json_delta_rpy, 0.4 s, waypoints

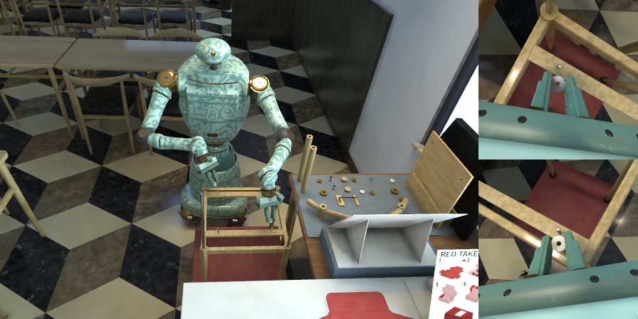R 474 46 771, 42 44 -79, 73 -68 1, 19. L 691 331 774, 38 17 -91, 40 -92 0, 20. Base. Camera 1705 180 1976, -76 -1 -65, -5 100 5

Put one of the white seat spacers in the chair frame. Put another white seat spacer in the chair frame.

{"right": {"position": {"x": 3.3, "y": 3.6, "z": -0.9}, "grip": 0.00}, "left": {"position": {"x": 4.1, "y": 2.1, "z": -1.2}, "grip": 0.00}, "base": {"forward": 0.1, "left": -0.2, "turn_left": 0.0}}
